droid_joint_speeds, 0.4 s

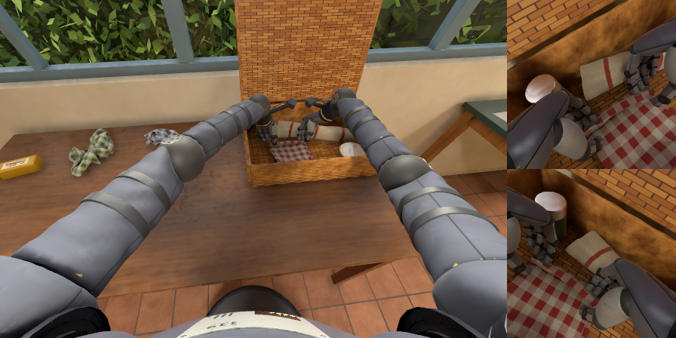R joints 64 19 -46 38 65 -68 -1, 704 -201 48, -31 21 -93, 94 25 -25, 23, tips 15 28 124, 21 66 126, 4 66 125, -12 68 122, -28 68 109. L joints 73 -11 -78 25 69 -55 42, 691 -87 46, -25 -28 -92, -97 2 26, 23, tips 15 -28 124, 21 -65 125, 4 -66 125, -12 -67 122, -28 -68 109. Torso joints 690. Base. Head 0 52. Camera 124 0 595, 62 0 -79, 0 -100 0

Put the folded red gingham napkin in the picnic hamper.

[-0.01, 0.00, 0.00, 0.00, 0.00, 0.01, -0.01, 0.76, 0.000, 0.000, 0.000, 0.000, 0.000, 0.000, 0.000, 0.000, 0.000, -0.001, -0.003, 0.000, 0.000, 0.000, 0.000, -0.01, 0.00, -0.01, 0.02, -0.01, 0.01, 0.02, 0.76, 0.000, 0.000, 0.000, 0.000, 0.000, 0.000, 0.000, 0.000, 0.000, 0.000, 0.000, 0.000, 0.000, 0.000, 0.000, 0.000, 0.000, 0.000, 0.000, 0.00, 0.00]
